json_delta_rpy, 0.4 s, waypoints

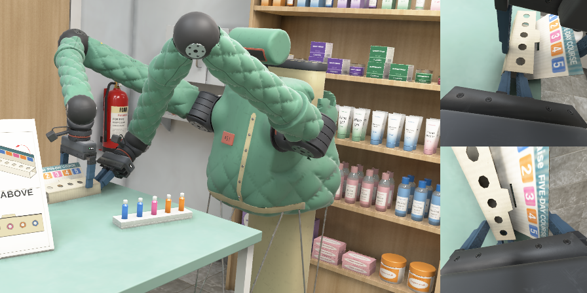R 661 -170 41, 1 -6 -100, 13 -99 7, 110. L 610 -142 16, 79 11 -61, 14 -99 0, 13. Camera 1449 1197 467, -70 -69 -19, -71 70 8

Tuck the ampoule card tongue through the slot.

{"right": {"position": {"x": 0.6, "y": -3.2, "z": 1.5}, "rotation": {"roll": 4.4, "pitch": 0.6, "yaw": 0.0}, "grip": 0.91}, "left": {"position": {"x": 0.8, "y": 1.2, "z": -12.1}, "rotation": {"roll": 0.0, "pitch": 1.6, "yaw": 0.0}}}
